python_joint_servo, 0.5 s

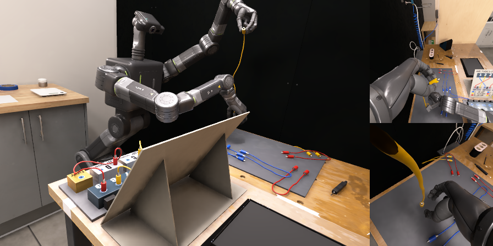R joints 80 2 -63 75 57 -80 61, 542 131 971, -24 32 -92, 96 21 -18, 34, tips 15 23 124, 23 72 125, 6 72 125, -10 40 66, -21 39 60. L joints 132 25 -68 61 91 -92 62, 531 102 1396, 8 -53 -85, -99 -14 0, 9, tips 15 -33 124, 24 -57 125, 6 -58 126, -10 -43 56, -22 -42 51. Torso joints 258. Base. Camera 812 -956 1292, -43 85 -32, 88 47 8
right.servo_j([1.395, 0.039, -1.097, 1.302, 0.995, -1.392, 1.058])
right.gripper.move(0.034)
right.move_thumb(0.015, 0.023, 0.124)
right.move_index(0.023, 0.072, 0.125)
right.move_middle(0.006, 0.072, 0.125)
right.move_ring(-0.010, 0.040, 0.066)
right.move_little(-0.021, 0.039, 0.060)
left.servo_j([2.296, 0.436, -1.189, 1.057, 1.595, -1.612, 1.081])
left.gripper.move(0.009)
left.move_thumb(0.015, -0.033, 0.124)
left.move_index(0.024, -0.057, 0.125)
left.move_middle(0.006, -0.058, 0.126)
left.move_ring(-0.010, -0.043, 0.056)
left.move_little(-0.022, -0.042, 0.051)
torso.move(0.258)
base.move(0.000, 0.000, 0.000)

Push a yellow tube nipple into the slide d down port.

right.servo_j([1.438, -0.062, -1.094, 0.967, 1.288, -1.393, 0.899])
right.move_index(0.023, 0.070, 0.125)
right.move_middle(0.006, 0.070, 0.125)
right.move_little(-0.021, 0.039, 0.059)
left.gripper.move(0.000)
left.move_thumb(0.017, -0.044, 0.121)
left.move_index(0.022, -0.049, 0.122)
left.move_middle(0.006, -0.053, 0.124)
left.move_little(-0.021, -0.042, 0.051)
